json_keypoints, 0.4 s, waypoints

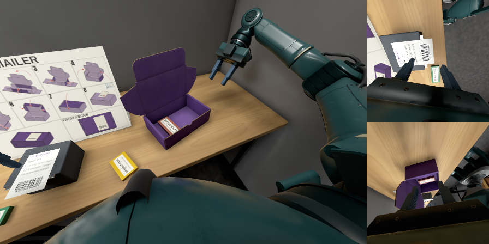R 498 -279 158, -26 58 -77, -92 -39 2, 50. L 292 333 127, 0 -1 -100, -95 31 -1, 66. Base. Head -16 48. Camera 105 -22 398, 65 -19 -74, -28 -96 0
{"right": {"points": [529.6, -348.6, 249.8, 530.0, -264.9, 156.9, 465.7, -292.4, 158.2]}, "left": {"points": [291.4, 334.4, 246.9, 250.9, 346.3, 126.7, 332.4, 319.7, 127.2]}, "base": [0.0, 0.0, 0.000], "head": [-0.286, 0.831]}

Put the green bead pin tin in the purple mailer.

{"right": {"points": [529.4, -348.5, 249.6, 529.8, -264.9, 156.7, 465.5, -292.4, 157.9]}, "left": {"points": [269.0, 425.7, 219.9, 225.5, 427.1, 100.1, 311.1, 422.2, 99.7]}, "base": [0.0, 0.1, 0.001]}
